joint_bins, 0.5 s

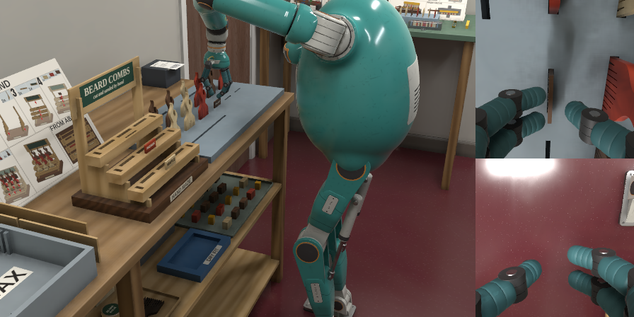R joints -3 59 -74 90 7 -31 -15, 16 -390 491, 1 -2 -100, 0 100 -2, 21, tips 0 -20 146, 12 18 146, -12 18 146. L joints 113 40 -109 102 -75 59 76, 426 55 930, 4 0 -100, 100 -1 4, 15, tips 0 17 145, 12 -15 147, -12 -15 147. Torso joints 488. Base. Camera -377 1788 1586, 35 -83 -43, -92 -38 -1

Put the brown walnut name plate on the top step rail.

128 128 128 128 128 128 128 43 128 128 128 128 128 128 128 128 128 121 123 124 128 119 121 134 31 128 128 128 128 128 128 128 128 128 128 128 128 128
